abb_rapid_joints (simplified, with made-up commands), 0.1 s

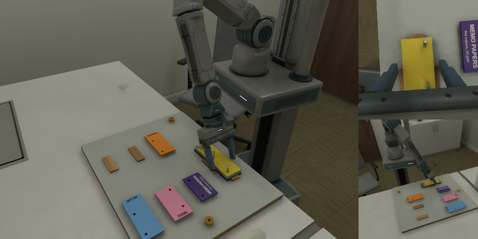R joints -6 51 32 127 12 0 94, 361 310 47, -7 42 -90, 99 17 0, 76. Torso joints 548. Base. Camera 754 865 645, -33 -77 -55, -92 40 0
MoveAbsJ [-6.0,51.3,32.1,126.5,12.5,-0.5,93.9], v10, fine, tool0;
g_MoveTo 76.0;
Set_torso [548.0];
Set_base [0.0,0.0,0.0];

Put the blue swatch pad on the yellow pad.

MoveAbsJ [-5.9,51.0,32.3,126.6,12.5,-0.3,93.9], v20, fine, tool0;
Set_base [-0.2,0.0,0.0];
